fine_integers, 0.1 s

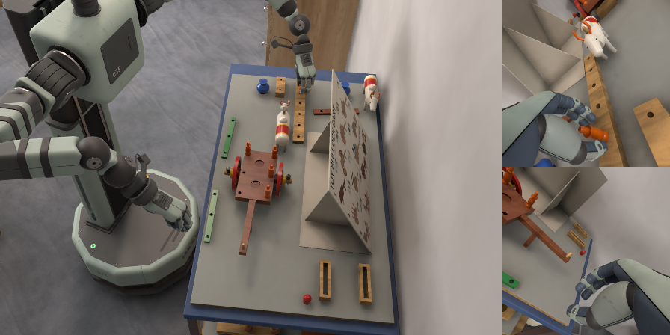R 469 -333 184, 8 0 -100, 99 8 8, 18, tips 13 24 105, 19 55 106, 5 54 106, -9 33 55. L 533 373 55, -1 0 -100, -66 75 0, 26, tips 12 -20 105, 20 -59 106, 5 -59 106, -8 -34 55. Base. Camera 859 -834 1171, -24 58 -78, 92 40 2
46903,-33277,18440,20832,22677,898,1775,1259,2418,10467,1937,5482,10564,489,5424,10574,-853,3349,5540,53328,37284,5470,10975,-29373,-8,2629,1235,-1990,10489,2031,-5876,10551,491,-5881,10584,-819,-3355,5502,0,0,0

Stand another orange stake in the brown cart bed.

46880,-33286,18450,20832,22676,915,1817,1276,2424,10468,1935,5487,10562,406,5344,10575,-855,3349,5550,53308,37298,5081,10988,-29387,-13,2639,1250,-1976,10489,2029,-5883,10549,488,-5888,10581,-821,-3354,5512,1,-8,2
